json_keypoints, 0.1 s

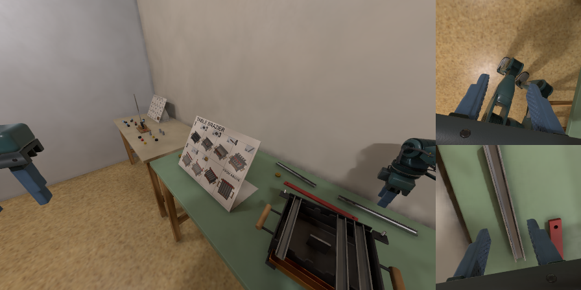R 456 -620 84, 0 0 -100, -65 76 0, 49. L 299 311 313, 0 0 -100, 41 -91 0, 50. Base. Camera 120 -4 506, 88 -5 -48, -5 -100 0
{"right": {"points": [456.0, -620.1, 204.4, 478.6, -645.9, 84.4, 433.9, -593.9, 84.4]}, "left": {"points": [298.2, 310.9, 432.6, 312.9, 278.7, 312.8, 284.6, 342.4, 312.4]}, "base": [0.0, 0.0, 0.000]}

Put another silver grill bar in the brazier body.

{"right": {"points": [455.1, -621.1, 177.4, 476.1, -644.9, 57.3, 434.4, -596.8, 57.4]}, "left": {"points": [298.4, 310.6, 432.5, 313.1, 278.5, 312.7, 284.8, 342.2, 312.4]}}
